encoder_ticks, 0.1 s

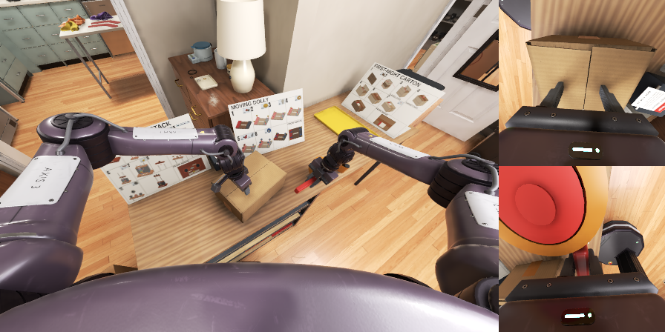R joints 69 45 -95 64 -64 13 -16, 520 -284 73, -7 30 -95, -83 -54 -11, 22. L joints 85 23 -108 95 -62 -11 113, 466 36 138, 11 -12 -99, 73 68 0, 70. Torso joints 798. Base. Head 0 54. Camera 130 -1 749, 58 0 -81, 0 -100 0
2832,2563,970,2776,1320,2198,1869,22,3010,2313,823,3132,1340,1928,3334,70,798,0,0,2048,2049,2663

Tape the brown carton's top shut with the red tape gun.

2785,2682,1070,2902,1413,2236,1989,0,3006,2313,818,3125,1346,1925,3327,69,798,0,0,2048,2047,2663
